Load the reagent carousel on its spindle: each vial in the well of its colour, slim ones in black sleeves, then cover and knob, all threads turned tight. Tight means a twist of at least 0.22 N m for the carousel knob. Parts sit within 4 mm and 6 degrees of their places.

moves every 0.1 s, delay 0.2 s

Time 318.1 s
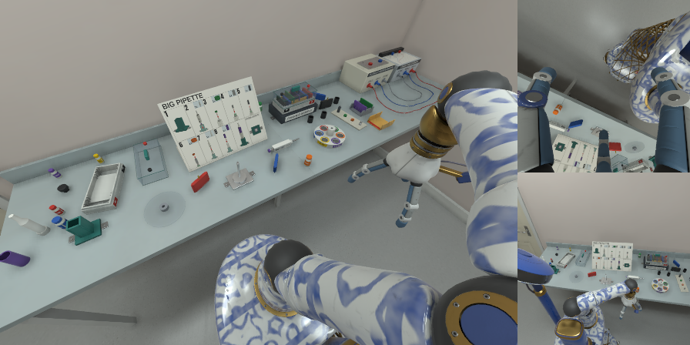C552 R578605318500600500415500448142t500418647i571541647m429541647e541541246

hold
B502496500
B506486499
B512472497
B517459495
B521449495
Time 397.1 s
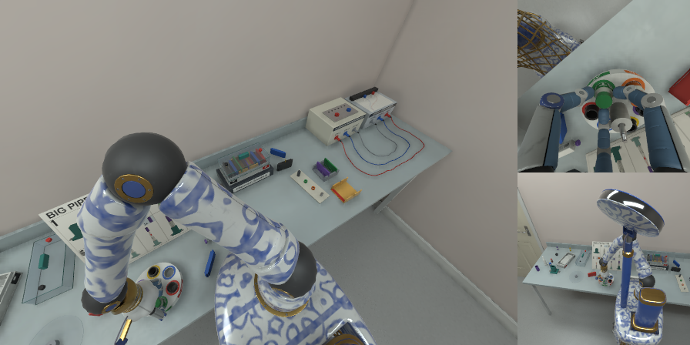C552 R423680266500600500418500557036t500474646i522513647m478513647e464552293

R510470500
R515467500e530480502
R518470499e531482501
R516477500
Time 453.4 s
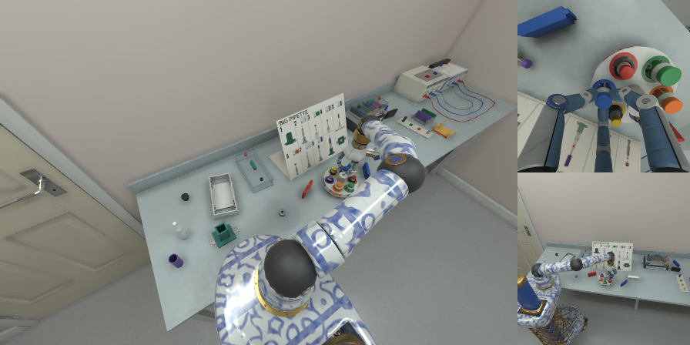C552 R602681399500600500418500443021t500481646i516509646m483509646e585595323

Rt500499500i501501500m499501500
Rt500498500i502501500m498501500
Rt500494500i505503500m495503500
Ri505503500
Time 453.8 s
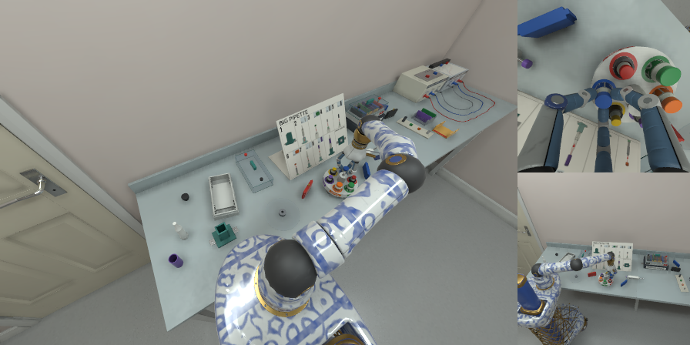C552 R602681399500600500418500443026t500479647i518510646m482510646e585595323

R500494500
R499485500t500499500i501501500m499501500
R493474497t500495500i505503500m495503500
R483465494t500492500i507504500m493504500
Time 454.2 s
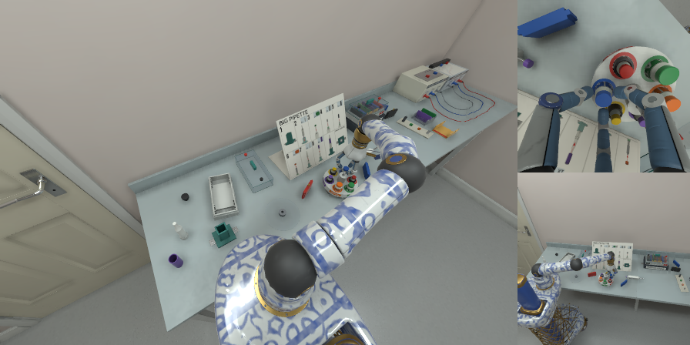C552 R602678399500600500418500443036t500474647i522513646m477512646e584593323

R469469490m494504500
R455482486e496471485
R447493482499501500500e496475485
R446498479e493475487
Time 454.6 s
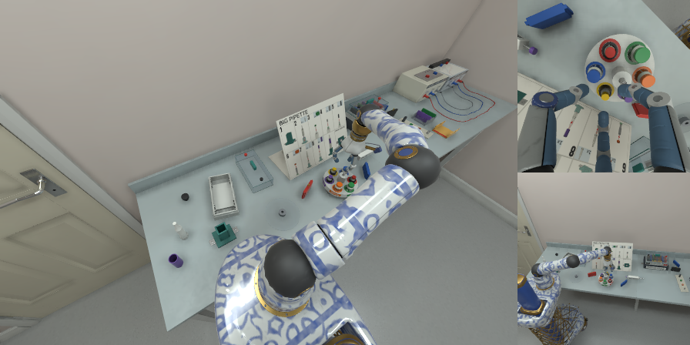C552 R591667396500600501418501443051t500466647i529516646m471516646e583581317

R445500477500501501500e491475488
R446501474e490476488
R448500471500501501500e489477489
R449500469
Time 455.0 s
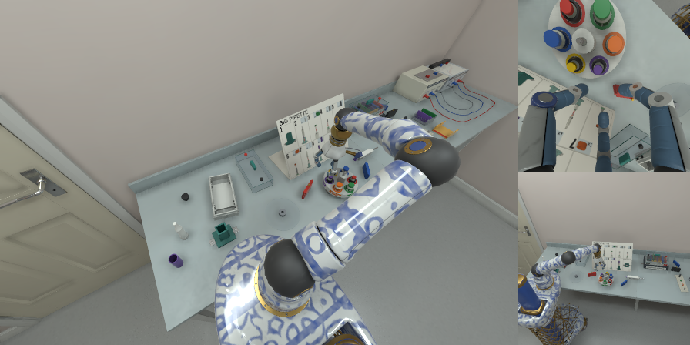C552 R568667386501600501417501445052t500466647i529517646m470517646e579570312

R451500467499501501500
R451500465499501502500
R453500463e485479489
R455500461500501501500e484480489
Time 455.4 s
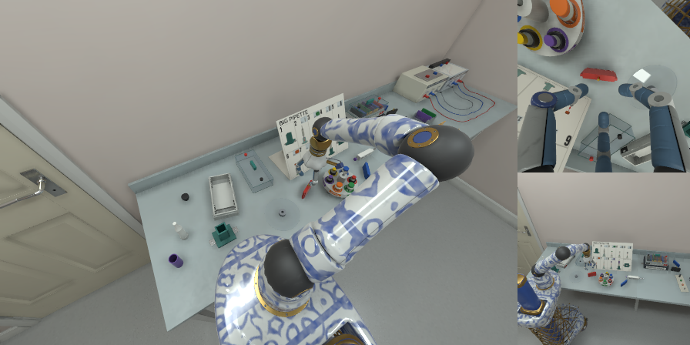C552 R548667372501600500416501446052t500466647i529517646m470517646e572560308

R459505460
R461513460499501501500
R470525468
R481536480
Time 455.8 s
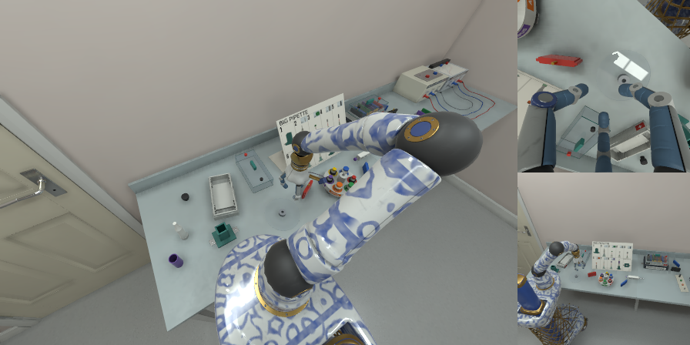C552 R531669356501600501415501447052t500466647i529517646m470517646e564552305

R490538491500500501500
R496532496
R499522498
R500512500
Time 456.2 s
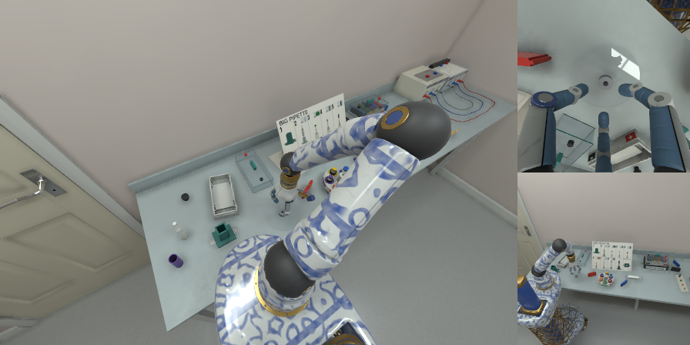C552 R526683350500600500415500447052t500466647i529517646m470517646e562556316

R500506501
hold
R500501500
Re503502500
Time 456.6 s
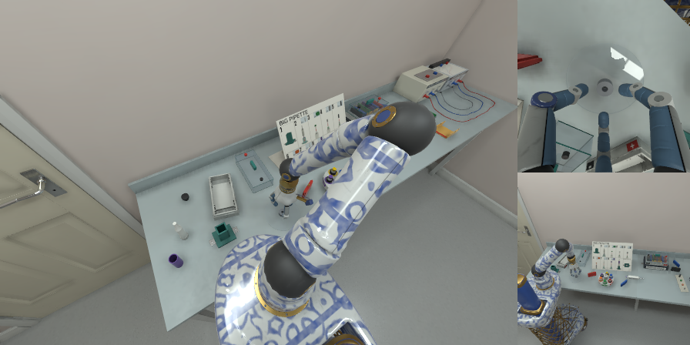C552 R525687350500600500415500447052t500466647i529517646m470517646e562558319

hold
hold
R500505499t500503500i497498500m503499500
R499511498t500505500i496498500m504498500
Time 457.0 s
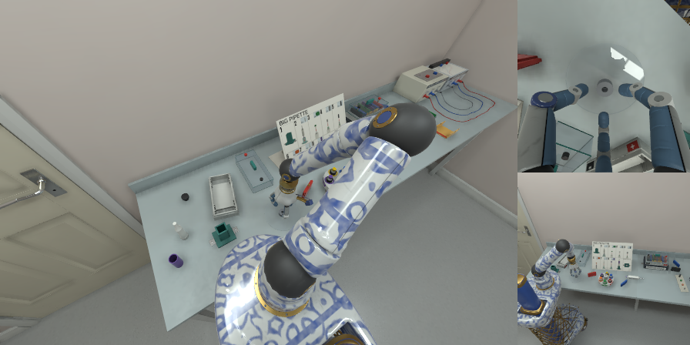C552 R525687350500600500415500447052t500466647i529517646m470517646e563559319

R499516499t500505500i496498500m504498500
R499518499t500502499i497498499
R500516500t500507498i491495497m509494497
R500511500t500504500i497498500m503498500
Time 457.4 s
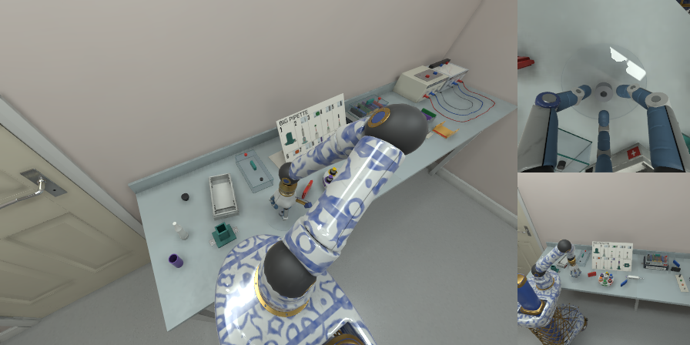C552 R525693349500600500415500447043t500471646i525514646m474515646e563563324

R500505500t500508501i497499501m503498501
R500502500t500502501i499499501m501499501
R500501500t500504501i497498501m503498501
R500501500t500498500i497498500m504498500
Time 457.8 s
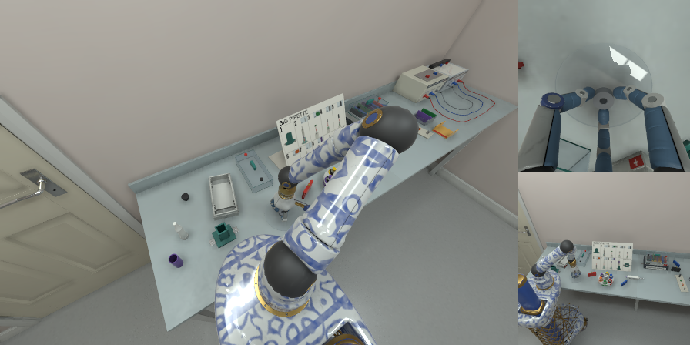C552 R525696349500600500415500447031t500478647i521512646m479512646e563565326

Rt500504498i496497498m505497498
Rt500511495i488493494m512493494
Rt500516493i481490490m519489489
Rt500515493i481490489m519490489
R500499500
R500492500
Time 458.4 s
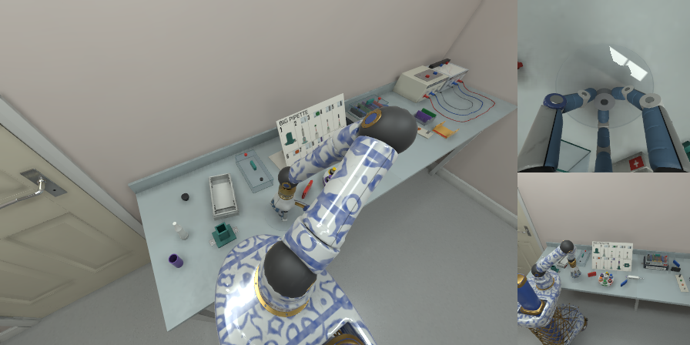C552 R525697349500600500415500447026t500480646i519510646m481510646e563565326

R500482499
R500469499e498478475
R500458500e499473466
R504451502e499472458
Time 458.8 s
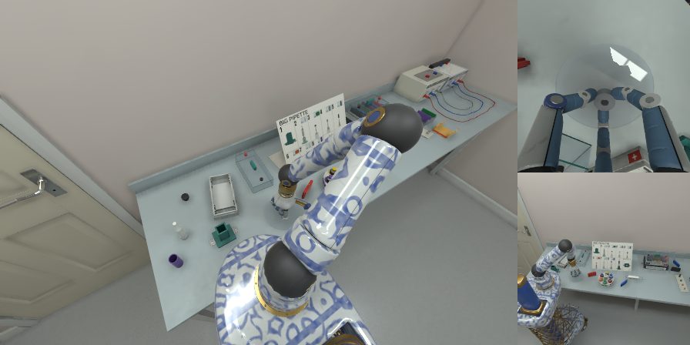C552 R525690349500600500415500447026t500480646i519510646m481510646e562560321

R509449505e501476456
R520453510e506485458
R530460516e512494466
R540472521
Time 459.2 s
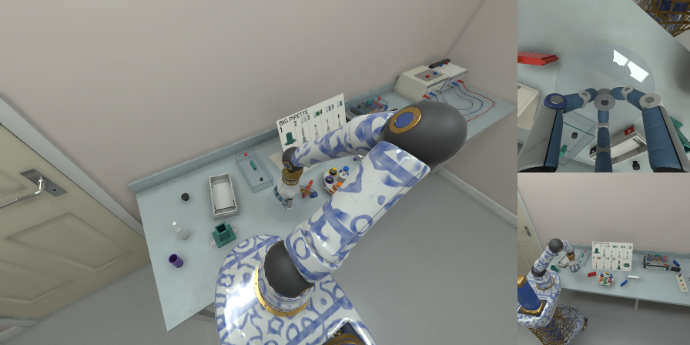C552 R529670352500600501415501447026t500480646i519510646m481510646e562550304

R545481524i481491490m519491490
R548490526499501500500
R549495526
R550499526
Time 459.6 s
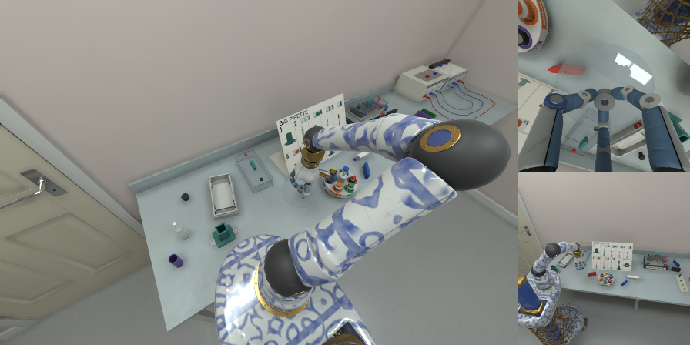C552 R547661361499600500415499448026t500480645i519510646m481510646e569553297

R549500526e520522506
R549500526e519523508
R549500526m520492490e516523510
R549500526e513522513
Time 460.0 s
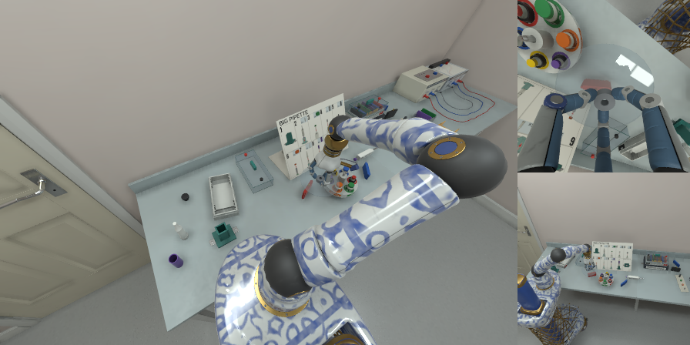C552 R567661372499600499415499448026t500480645i519510646m481510646e578562300

R548502525e512523515
R545503524e510523516
R540505521e508523516
R530507517
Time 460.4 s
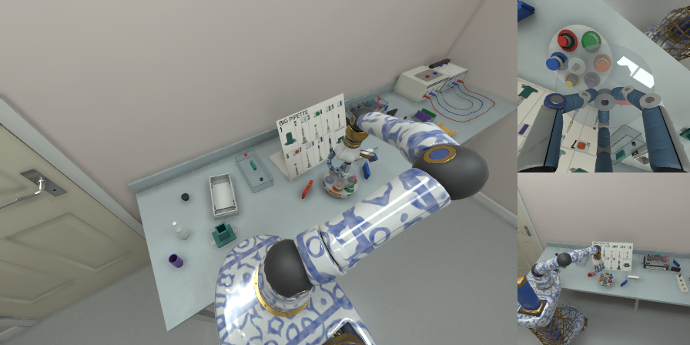C552 R586661382499600499415499448026t500481645i519510646m481511646e583571306

R521508512i480492490
R511508506
R504506502
R500504501
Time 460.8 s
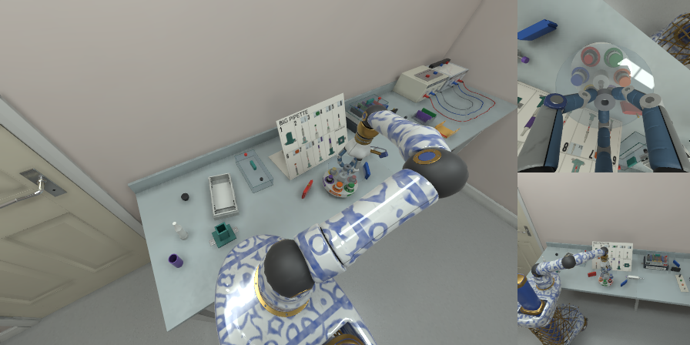C552 R596664387499600500415499448026t500481645i519511646m481511646e585578310

hold
R500501500
hold
hold
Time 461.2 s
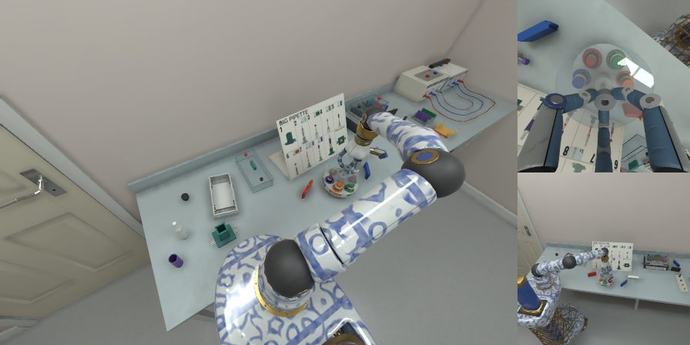C552 R596665387500600500415500448026t500481645i519511646m481511646e585578310

hold
R500506501
R500512502
R500516502
R500517500
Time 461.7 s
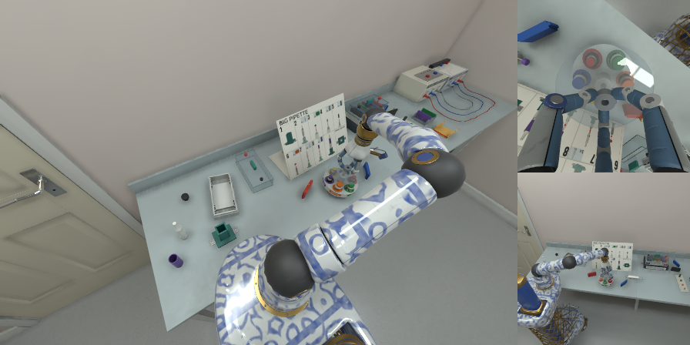C552 R596667388500600500415500448026t500481645i519511646m481511646e585579311

R500516499
R500513500
R500507500
Rt500513494i479492489m521492489
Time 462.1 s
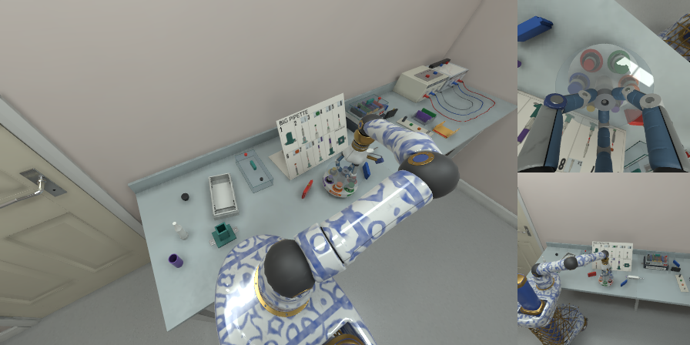C552 R596674388500600500415500448026t500481645i519511646m481511646e586582312

hold
hold
Rt500507498i489496496m511496496
Rt500499500i500499500m500499500
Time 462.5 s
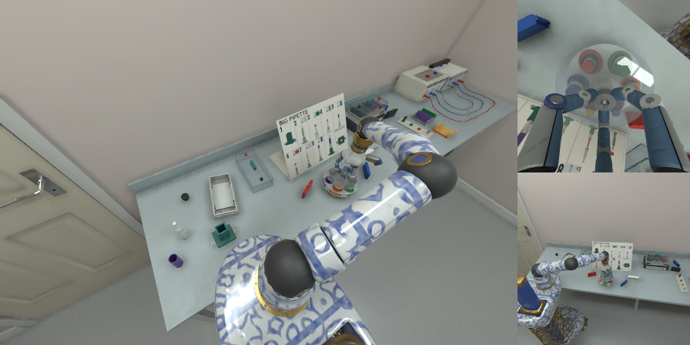C552 R596675388500600500415500448026t500481645i519511646m481511646e586583312

R500499500i501500500m499500500
Rt500499500i501500500m499501500
Rt500499499i501501499m499501499
Rt500497499i502501499m499501499
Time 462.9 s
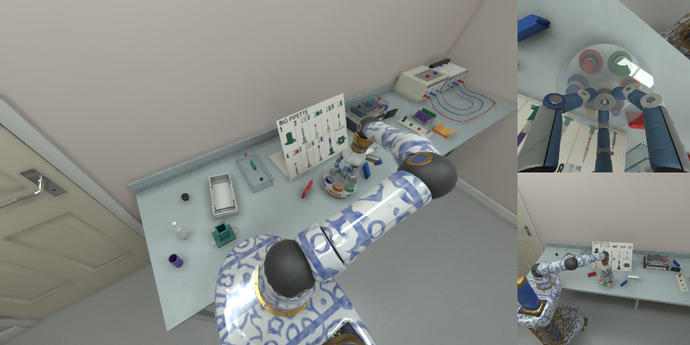C552 R596675388500600500415500448030t500479646i521512646m479512647e586583312

Rt500493500i505503500m496503500
hold
R499498500t500495501i503502501
R499492500
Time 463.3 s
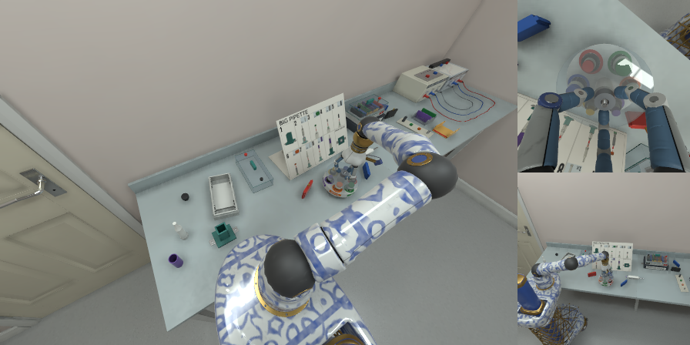C552 R596675388500600500415500448040t500473646i525514646m476514646e586583313

R496485500t500496501i502502500m497501500
R482482498t500494500i505503500m495503500e496487495
R465484496t500495500m495502500e493482495
R452489495e489479497
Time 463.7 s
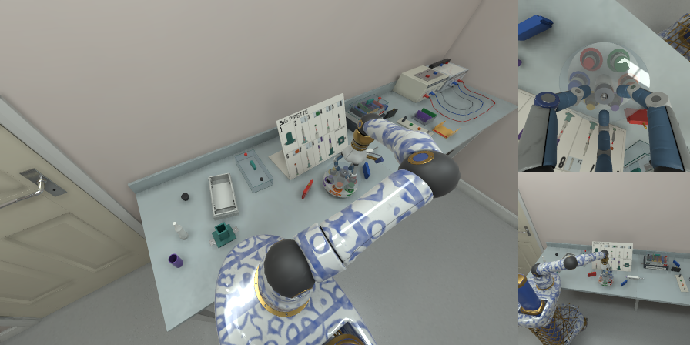C552 R593670388500600500415500448048t500468646i527516646m473516646e585579311

R446494494e487480501
R444497494e486482503
R444498494e485484506
R444500494e485486508
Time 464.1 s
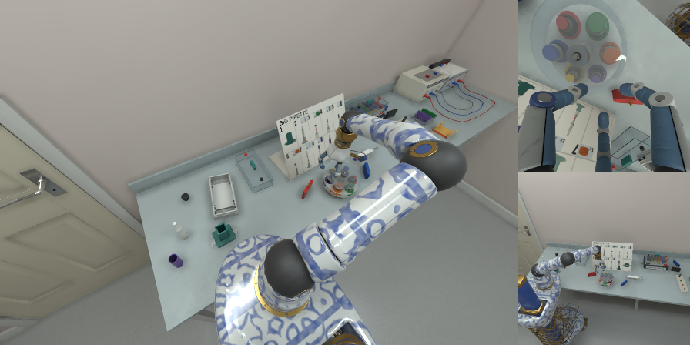C552 R572667385500600500415500448054t500465646i530518647m470517646e580571311

R443500494e484488510
R443500494e482489512
R444500494e481490514
R444500495e480491515
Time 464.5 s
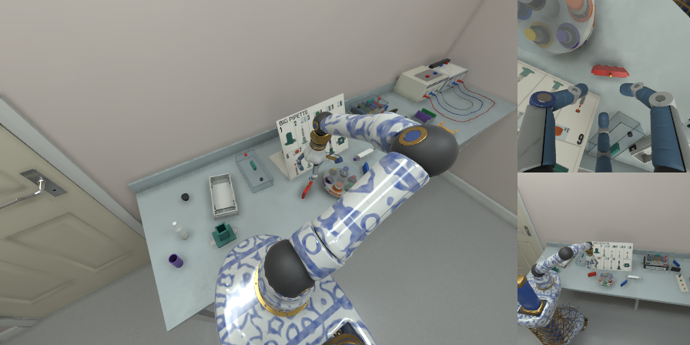C552 R548667382500600500415500448054t500465646i531518647m470517646e572565315

R444500495e479493516
R444499494e478494517
R443499494e476495518
R444500494e475496519
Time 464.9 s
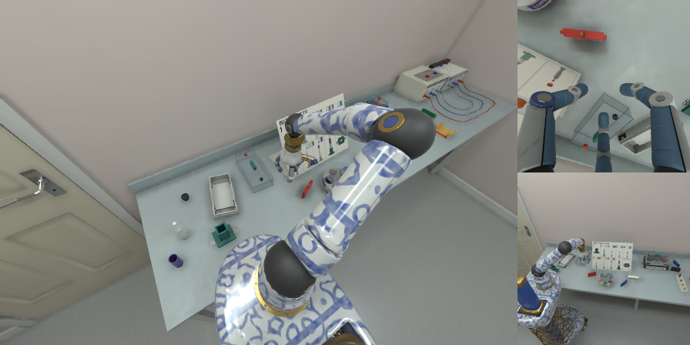C552 R525667380500600500415500448054t500465646i531518647m470517646e563562322

R443500494e473498519
R443500494e472499519
R443500494501499501500e470501519
R443500494e469502519
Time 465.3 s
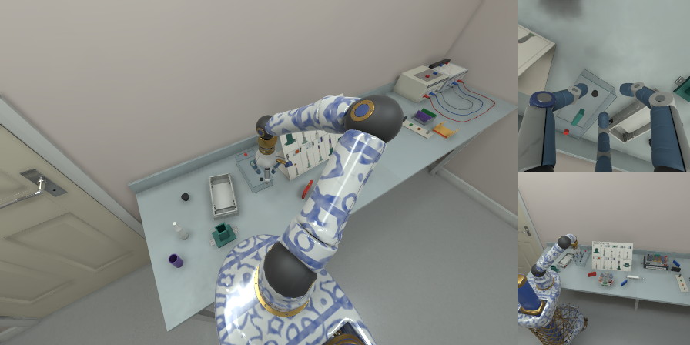C552 R502667377501600499415500448054t500465646i531518647m470517646e552560330

R444500494e467504519
R444499494e466506519
R444499494
R444500493
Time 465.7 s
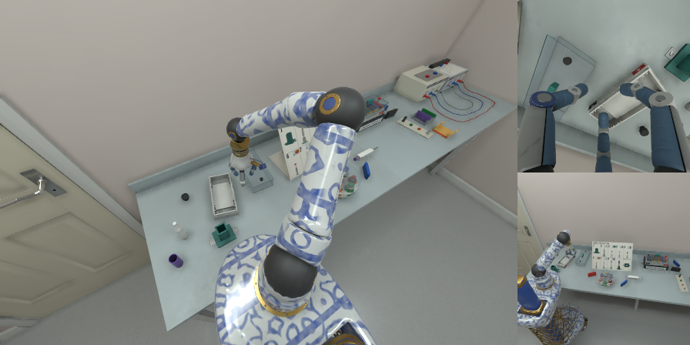C552 R479667375500600500415500447054t500465646i531518647m470517646e538562338

R444500493
R443500493
R444500494e461514512
R443501494e460516511
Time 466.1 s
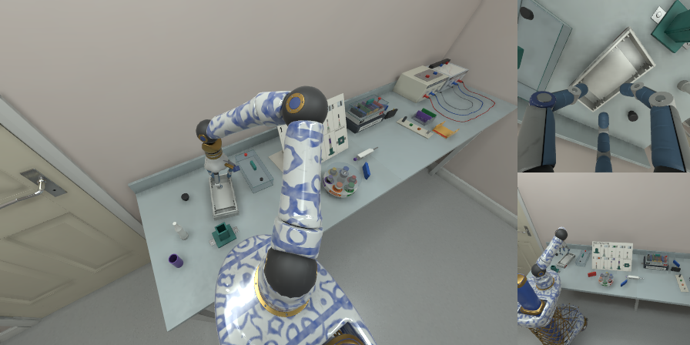C552 R455667372501600500415500447054t500465646i531518647m470517646e521565345

R444503493e458517508
R446508493e457519506
R448515494e457523504
R457524496e462526504
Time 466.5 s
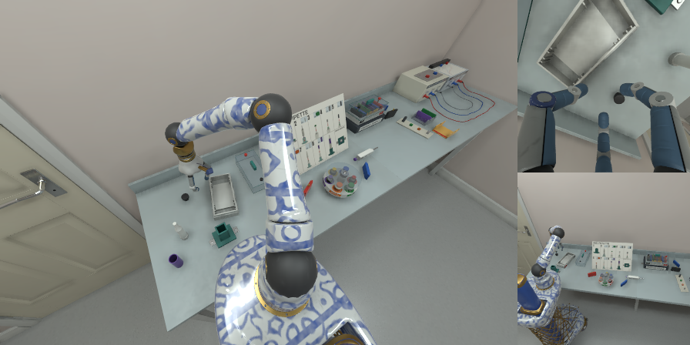C552 R432669369501600499415500447054t500465646i531518647m470517646e503573349

R468531496
R481530498
R492525500
R498516500
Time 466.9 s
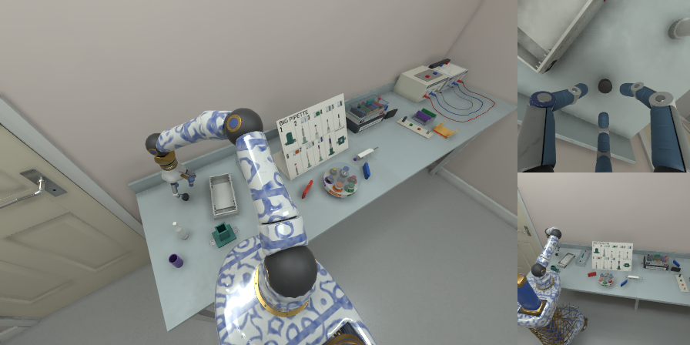C552 R418680368501600499415500447054t500465646i531518647m470517646e489583350

R500510500
R500505500
hold
hold
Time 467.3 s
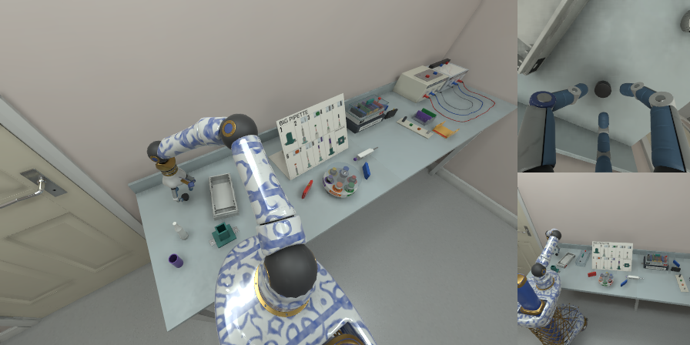C552 R417685368500600500415500447054t500465646i531518647m470517646e488586351

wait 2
R499505501t500504500i496497500m504498500
R499511501
R498517501t500504500i496498500m504498500
R499518502i497499499m503499499
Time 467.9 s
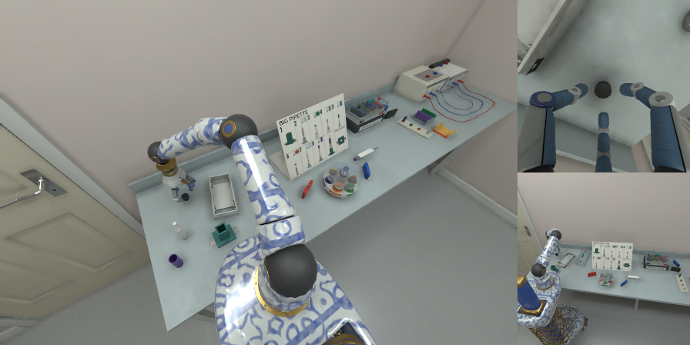C552 R417687368500600500415500447050t500467646i529517647m471516646e487588351

R500515501t500506498i492495497m508496497
R500511500t500504500i497498500m503498500
R500506500t500508501i494496501m506496501
R500503500t500502502i499499502m501499502
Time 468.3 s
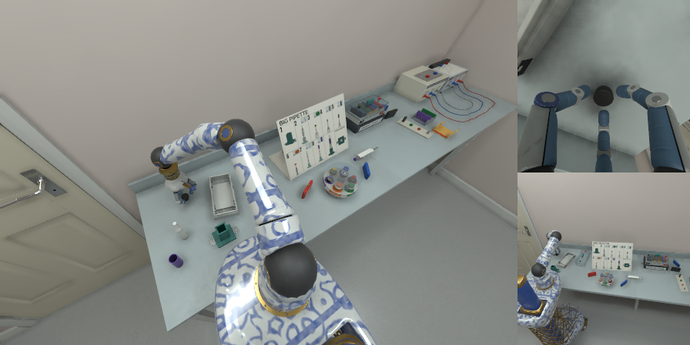C552 R417693368500600500415500447037t500472645i523513645m478513645e486591351

Rt500504501i497498501m503498501
R500501500t500502499i498499499m502499499
Rt500506497i493496497m507496497
Rt500509496i489494495m511494495
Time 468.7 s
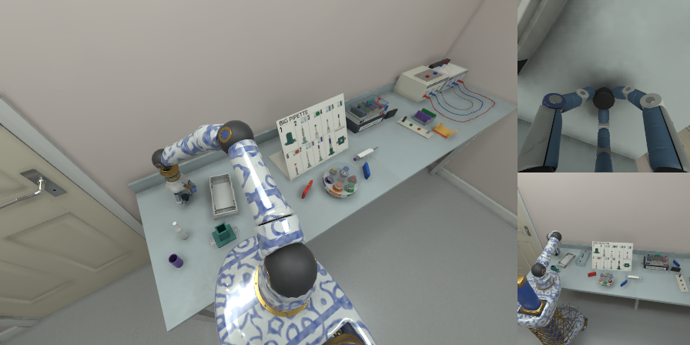C552 R416695368500600500415500447031t500477647i520511647m480512647e485592352

Ri489494495m511494495
Ri489494495
R500498500t500509496i488494494m511493494
R500491500
R501481500i488493494m512493494e507490499
R503467500500501500500e511483498
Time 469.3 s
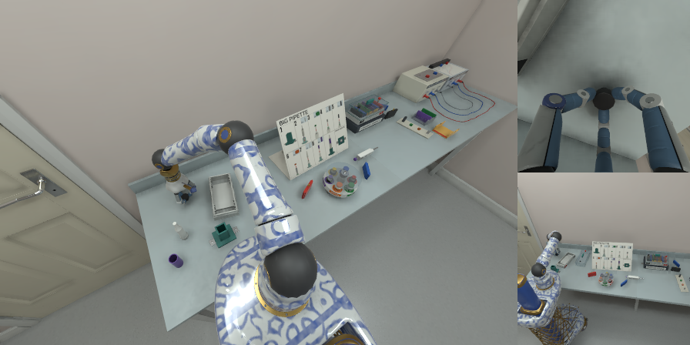C552 R416694368500600500415500447028t500478646i519511646m481511646e486591351

R508457500i488493494
R520455502500501500500t500510496i487492494m513493494
R534460503500501500500t500511495i485492493m515492493
R545470505499502500500
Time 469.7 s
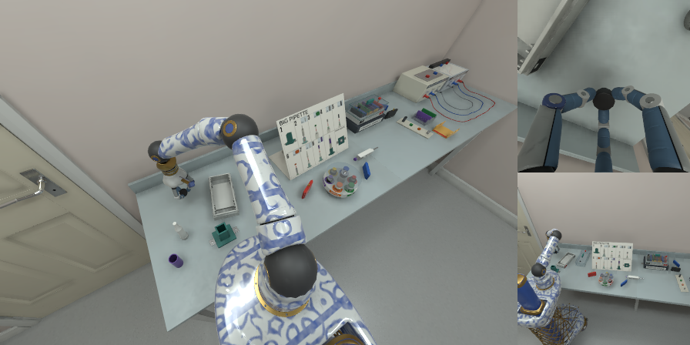C552 R419680368500600500415500448028t500478646i519511646m481511646e492581350

R553480506e545476496
R556489507499502499500e546480495
R558495507500502499500e544483493
R558497506500502499500e543485490
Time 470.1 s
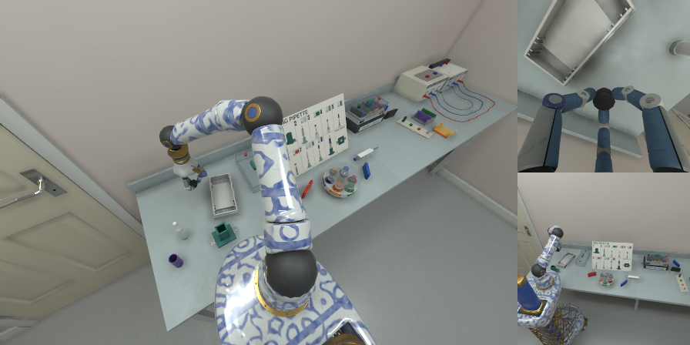C552 R438669370500600500413500450027t500479646i519511646m481511646e510570347

R558498506499502499500
R558498506499502500500
R558498506499502500500
R557498506500502499500
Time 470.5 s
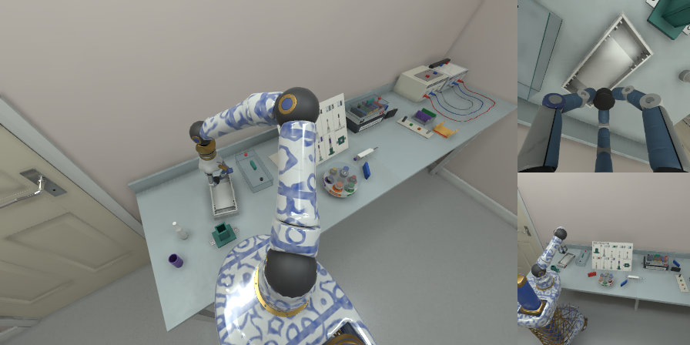C552 R461667373500600500412500453027t500479646i519511646m481511646e528563342

R557499506500502499500e536493484
R558499506500502499500e536495483
R558498506499502500500e534496481
R557498506499502499500e531497480
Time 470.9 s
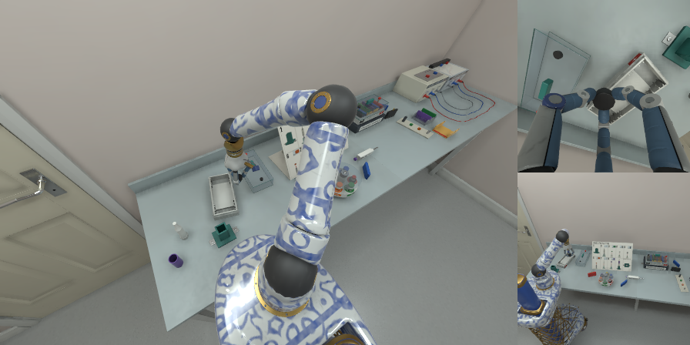C552 R485667376500600500411500455027t500479646i519511646m481511646e544560335

R556498506500502499500e529499480
R557498506500502499500e528500479
R557498506500502499500e527501480
R557498506500502499500
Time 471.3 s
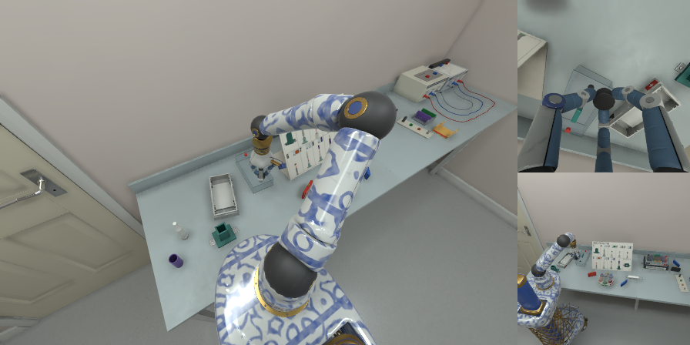C552 R509666378500600500409500458027t500479646i519511646m481511646e556559326

R557498506500502500500
R557498505500502500500
R557498505500502499500
R557498506500502499500e520509486
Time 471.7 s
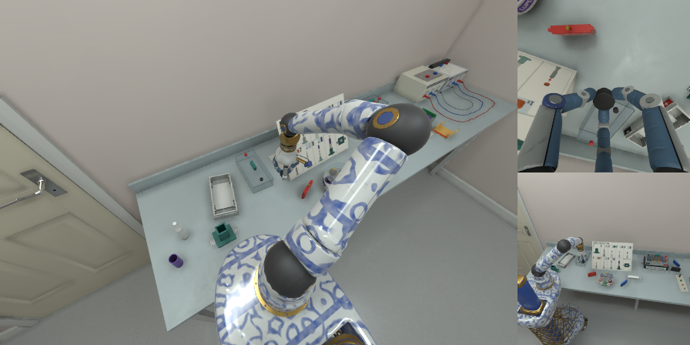C552 R532666381499600500408499460027t500479646i519511646m481511646e566561318

R557498506500502499500e520512487
R557498506500502499500e519513489
R557498506500502499500
R556498505500502500500
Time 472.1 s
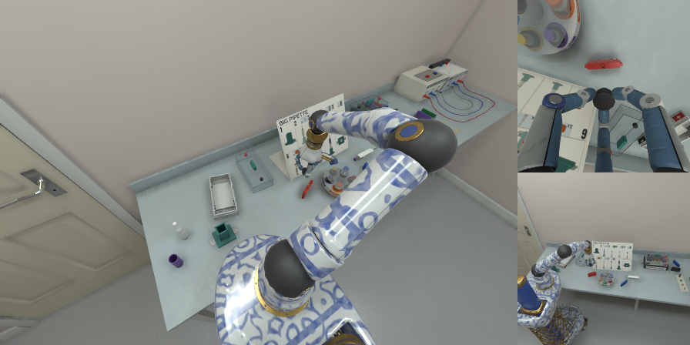C552 R556665383500600500407500463027t500479646i519511646m481511646e575565312

R556498505500502500500
R553498505500502499500
R546499505500502499500
R537499504
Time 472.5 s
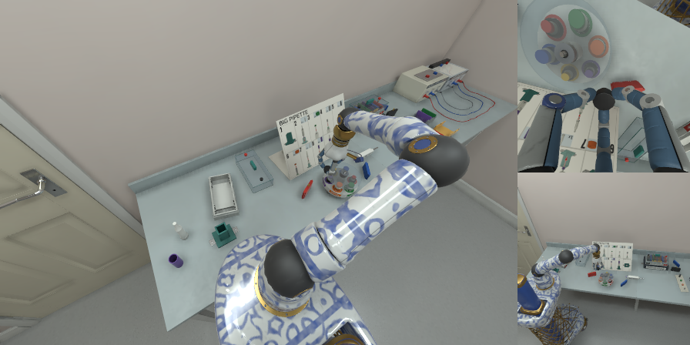C552 R579664386499600500406499465027t500479646i519511646m481511646e580571310

R527499503e507511500
R516499502
R509499501
R505499500
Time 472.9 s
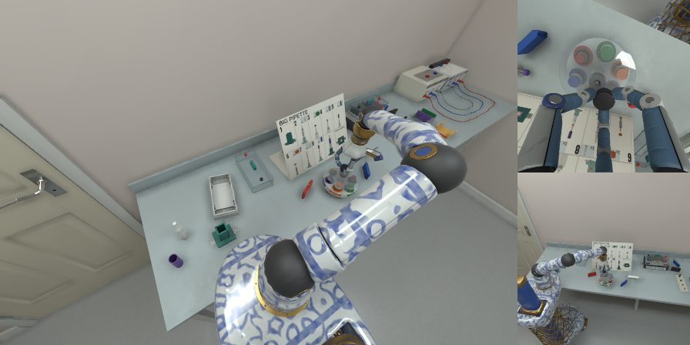C552 R593664387499600500406499466027t500479646i519511646m481511646e583576311

hold
R501500500
hold
hold
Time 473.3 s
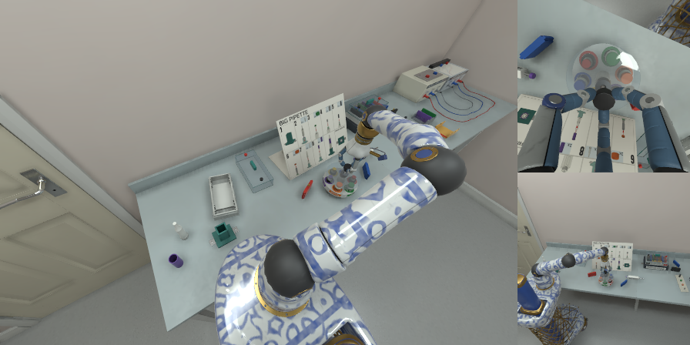C552 R596664387500600500406500467027t500479646i519511646m481511646e584576311

hold
R499505501
R500510501
R500512501
R500510501
R499506500
